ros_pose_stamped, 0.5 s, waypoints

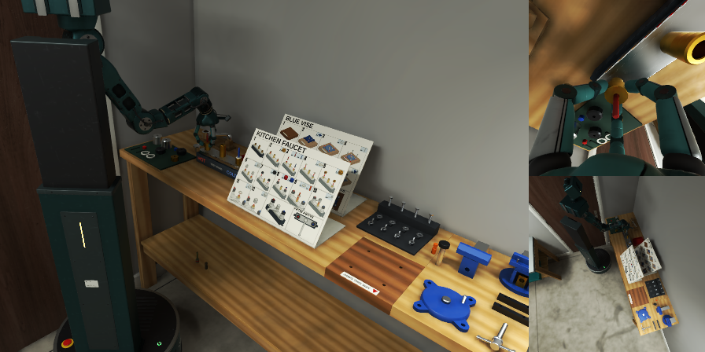R 399 -367 95, -1 1 -100, -90 43 1, 30, tips 0 -24 151, 19 11 151, -21 12 151. Base. Camera -1285 -526 791, 89 -6 -45, -4 -100 5
pose: {position: {x: 0.3987, y: -0.3671, z: 0.0948}, orientation: {x: 0.532, y: -0.846, z: -0.005, w: 0.000}}
gripper: {position: 0.0298}
thumb: {thumb_x: 0.0000, thumb_y: -0.0236, thumb_z: 0.1512}
index: {index_x: 0.0193, index_y: 0.0111, index_z: 0.1507}
middle: {middle_x: -0.0205, middle_y: 0.0119, middle_z: 0.1515}
base: {forward: 0.0000, left: 0.0000, turn_left: 0.000}

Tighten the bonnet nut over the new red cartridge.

pose: {position: {x: 0.4004, y: -0.3675, z: 0.0952}, orientation: {x: 0.656, y: -0.755, z: -0.004, w: 0.000}}
gripper: {position: 0.0336}
thumb: {thumb_x: 0.0000, thumb_y: -0.0262, thumb_z: 0.1513}
index: {index_x: 0.0203, index_y: 0.0112, index_z: 0.1507}
middle: {middle_x: -0.0216, middle_y: 0.0124, middle_z: 0.1516}
